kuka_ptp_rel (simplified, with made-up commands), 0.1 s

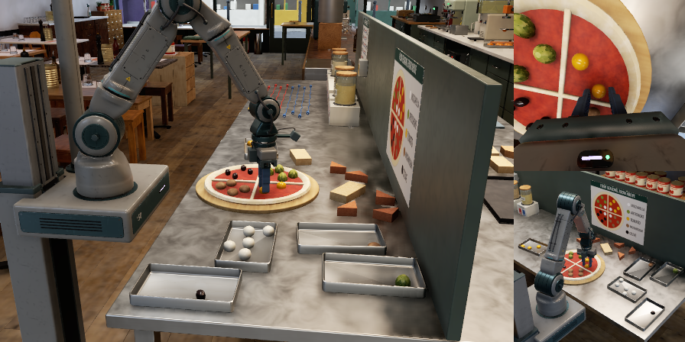R joints -13 29 8 120 -7 32 7, 468 143 40, 0 0 -100, 33 -94 0, 33. Torso joints 555. Base. Camera 607 -1195 564, -11 94 -34, 99 12 0

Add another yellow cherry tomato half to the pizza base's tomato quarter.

PTP_REL {A1 -0.86, A2 -1.58, A3 0.37, A4 -0.66, A5 0.40, A6 2.24, A7 0.81}
